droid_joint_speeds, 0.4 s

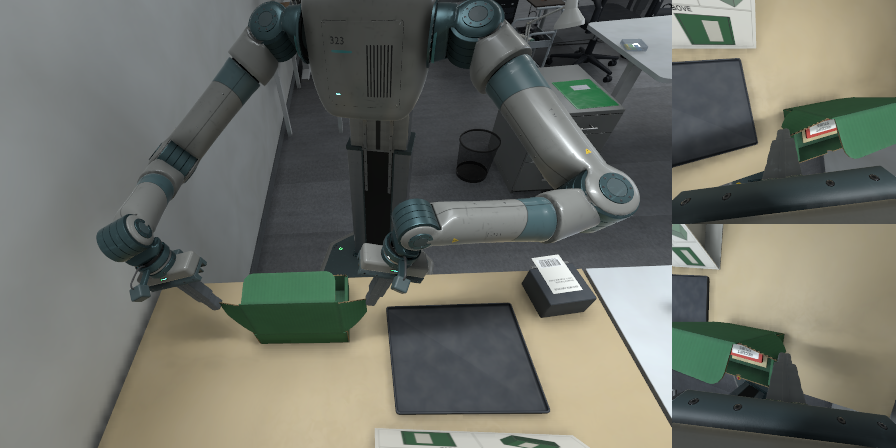R joints 50 34 -41 84 71 -101 20, 649 -245 198, -7 29 -95, 24 -92 -30, 0. L joints 60 39 -72 113 70 -79 84, 554 108 198, 8 -29 -95, 25 -92 30, 0. Torso joints 846. Base. Camera 924 197 883, -62 -25 -74, -28 96 -9

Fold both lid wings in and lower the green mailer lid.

[-0.11, -0.01, -0.01, 0.33, -0.02, -0.01, 0.28, 1.00, 0.01, -0.21, -0.05, 0.01, -0.11, -0.06, 0.21, 1.00, 0.000, 0.000, 0.000, 0.000]
